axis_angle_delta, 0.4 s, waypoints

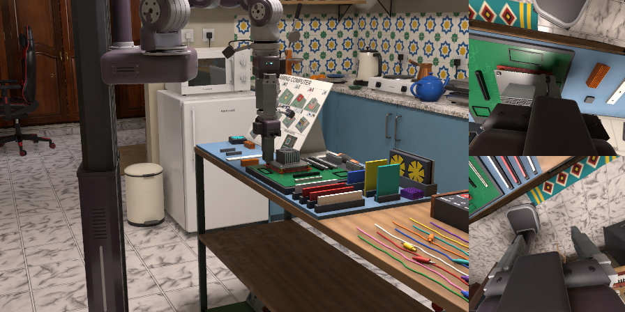R 291 -380 295, 0 0 -100, 0 -100 0, 94. L 376 34 68, 1 0 -100, -23 97 0, 7. Base. Camera 39 -1748 512, 12 96 -24, 99 -13 -1

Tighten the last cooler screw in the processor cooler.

right position: 0.0 0.0 0.0; rotation: -0.72 -0.69 0.02 0.1
left position: 0.1 0.0 0.0; gripper: 1.7
base: 0.0 0.0 0.0
